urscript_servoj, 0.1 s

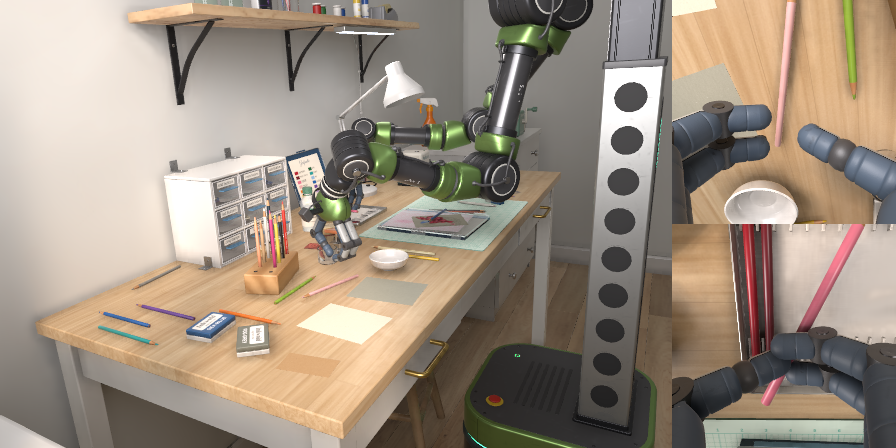R joints -30 30 66 35 -74 109, 592 134 771, 11 1 -99, 9 -100 0, 0, tips 0 -5 127, 12 1 127, -12 7 131. L joints 57 9 102 39 -97 115, 381 560 801, 0 0 -100, 95 -31 0, 17, tips 0 18 129, 12 -16 130, -12 -16 130. Torso joints 559. Base. Camera -187 1455 1188, 51 -81 -28, -86 -51 -6
servoj([-0.5172, 0.5257, 1.1486, 0.6086, -1.2969, 1.9055]) # right
rq_move(255) # right
set_thumb([0.000, -0.005, 0.127]) # right
set_index([0.012, 0.001, 0.127]) # right
set_middle([-0.012, 0.007, 0.131]) # right
servoj([0.9969, 0.1571, 1.7843, 0.6754, -1.6963, 2.0005]) # left
rq_move(221) # left
set_thumb([0.000, 0.018, 0.129]) # left
set_index([0.012, -0.016, 0.130]) # left
set_middle([-0.012, -0.016, 0.130]) # left
set_torso([0.559])
set_base([0.000, 0.000, 0.0000])

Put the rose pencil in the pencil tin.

servoj([-0.5183, 0.5264, 1.1324, 0.6340, -1.3334, 1.7647]) # right
set_thumb([0.000, 0.005, 0.121]) # right
set_index([0.012, -0.003, 0.125]) # right
set_middle([-0.012, -0.007, 0.120]) # right
servoj([0.9962, 0.1578, 1.7823, 0.6748, -1.6952, 2.0003]) # left
